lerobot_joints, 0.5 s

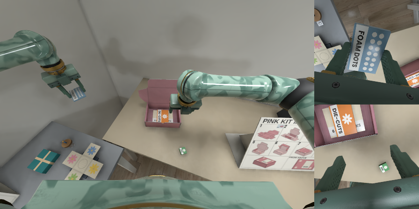R joints 82 33 -87 123 103 -115 128, 399 -106 236, 25 -3 -97, -2 -100 2, 78. L joints 100 64 -97 94 126 -106 104, 475 392 279, 0 0 -100, 65 -76 0, 53. Torso joints 407. Base. Head 0 52. Camera 119 1 638, 62 0 -79, 1 -100 0
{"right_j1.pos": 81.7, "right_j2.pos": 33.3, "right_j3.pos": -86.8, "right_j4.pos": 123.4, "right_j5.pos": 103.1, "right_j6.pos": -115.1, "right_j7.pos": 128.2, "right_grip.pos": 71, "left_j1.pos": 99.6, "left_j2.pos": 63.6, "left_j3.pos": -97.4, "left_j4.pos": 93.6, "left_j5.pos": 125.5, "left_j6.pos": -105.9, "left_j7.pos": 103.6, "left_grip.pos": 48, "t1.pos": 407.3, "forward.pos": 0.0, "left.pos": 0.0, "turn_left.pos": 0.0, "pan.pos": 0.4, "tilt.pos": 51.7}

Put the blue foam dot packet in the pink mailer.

{"right_j1.pos": 65.2, "right_j2.pos": 39.0, "right_j3.pos": -91.7, "right_j4.pos": 128.6, "right_j5.pos": 89.5, "right_j6.pos": -107.7, "right_j7.pos": 115.7, "right_grip.pos": 57, "left_j1.pos": 93.0, "left_j2.pos": 49.1, "left_j3.pos": -97.7, "left_j4.pos": 98.0, "left_j5.pos": 118.2, "left_j6.pos": -98.1, "left_j7.pos": 106.8, "left_grip.pos": 43, "t1.pos": 407.6, "forward.pos": -0.1, "left.pos": 0.2, "turn_left.pos": 0.0, "pan.pos": 0.4, "tilt.pos": 51.7}
